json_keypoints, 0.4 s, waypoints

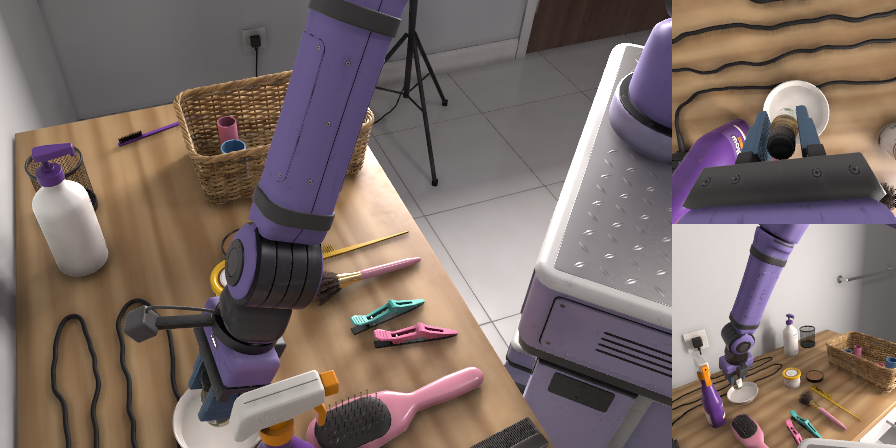R 620 534 92, 28 33 -90, 75 -66 0, 31. Camera 339 815 723, 31 -64 -70, -90 -43 0
{"arm": {"points": [585.9, 494.5, 200.2, 600.5, 550.5, 92.0, 638.7, 517.2, 91.8]}}

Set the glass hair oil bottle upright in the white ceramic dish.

{"arm": {"points": [589.5, 490.8, 186.9, 615.6, 536.7, 78.7, 630.8, 523.5, 78.6]}}
